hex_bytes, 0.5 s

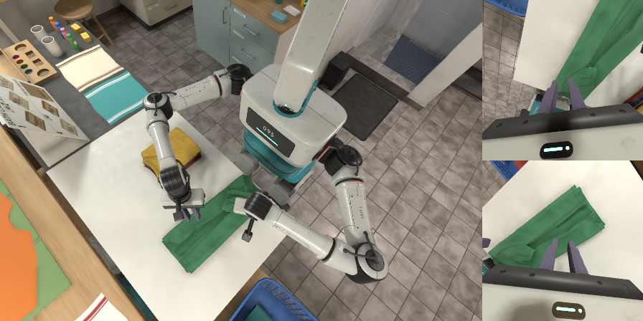R -117 879 194, 12 97 -19, -99 12 -1, 26. L 98 866 216, 5 98 19, -98 1 18, 26. Base. Camera 980, 6 90 44, 100 -7 0

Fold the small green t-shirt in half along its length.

8CE9D68188097A1454BD1B8EAC978A72D86D3D8BCE800800800
